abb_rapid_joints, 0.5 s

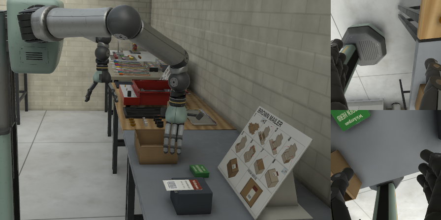R joints 100 43 -122 92 -63 8 -114, 552 -293 944, 0 3 -100, -31 -95 -3, 108, tips 0 -64 146, 23 62 147, 0 62 147, -23 62 147. L joints 102 92 -120 132 -74 -8 -62, 305 390 953, 0 -9 -100, 98 -18 1, 126, tips 0 76 145, 23 -74 147, 0 -74 147, -23 -74 147. Torso joints 828. Base. Camera 252 -1653 1415, 18 95 -24, 98 -17 5
T_ROB_R: MoveAbsJ [100.0,43.1,-122.4,92.0,-62.9,7.6,-113.6], vmax, fine, tool0;
T_ROB_R: g_MoveTo 108.3;
T_ROB_R: Set_thumb [0.0,-64.2,145.6];
T_ROB_R: Set_index [23.0,61.6,147.1];
T_ROB_R: Set_middle [0.0,61.8,147.1];
T_ROB_R: Set_ring [-23.0,61.6,147.0];
T_ROB_L: MoveAbsJ [102.4,92.4,-120.2,132.2,-73.8,-8.1,-62.3], vmax, fine, tool0;
T_ROB_L: g_MoveTo 126.1;
T_ROB_L: Set_thumb [0.0,75.7,144.9];
T_ROB_L: Set_index [23.0,-74.1,146.6];
T_ROB_L: Set_middle [0.0,-73.5,146.5];
T_ROB_L: Set_ring [-23.0,-73.6,146.7];
Set_torso [827.7];
Set_base [0.0,0.0,0.0];

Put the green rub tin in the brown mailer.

T_ROB_R: MoveAbsJ [93.5,23.1,-126.8,61.0,-59.4,19.2,-137.4], vmax, fine, tool0;
T_ROB_R: g_MoveTo 100.0;
T_ROB_R: Set_thumb [0.0,-59.6,145.7];
T_ROB_R: Set_index [23.0,56.7,146.9];
T_ROB_R: Set_middle [0.0,56.8,146.9];
T_ROB_R: Set_ring [-23.0,56.7,146.9];
T_ROB_L: MoveAbsJ [102.4,92.5,-120.2,132.3,-73.8,-8.2,-62.3], vmax, fine, tool0;
T_ROB_L: g_MoveTo 126.0;
T_ROB_L: Set_thumb [0.0,75.7,144.6];
T_ROB_L: Set_index [23.0,-73.7,147.1];
T_ROB_L: Set_middle [0.0,-73.3,146.9];
T_ROB_L: Set_ring [-23.0,-74.0,146.6];
